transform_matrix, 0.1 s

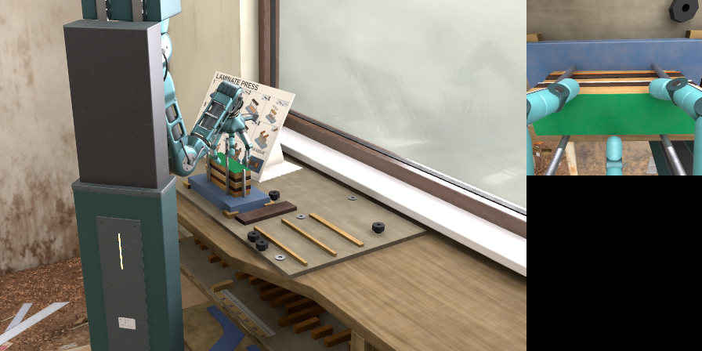R 425 -125 148, 0 0 -100, -97 -24 0, 79, tips 0 -48 153, 41 24 153, -41 24 153. Base. Camera -1611 -698 926, 91 21 -37, 22 -97 0
matrix: 0.236 -0.972 0.005 0.425 -0.972 -0.236 -0.001 -0.125 0.002 -0.005 -1.000 0.148; gripper: 0.079; thumb: 0.000 -0.048 0.153; index: 0.041 0.024 0.153; middle: -0.041 0.024 0.153
base: 0.000 0.000 0.000

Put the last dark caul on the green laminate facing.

matrix: 0.236 -0.972 0.005 0.425 -0.972 -0.236 0.000 -0.125 0.001 -0.005 -1.000 0.148; gripper: 0.081; thumb: 0.000 -0.049 0.153; index: 0.043 0.025 0.153; middle: -0.043 0.025 0.153
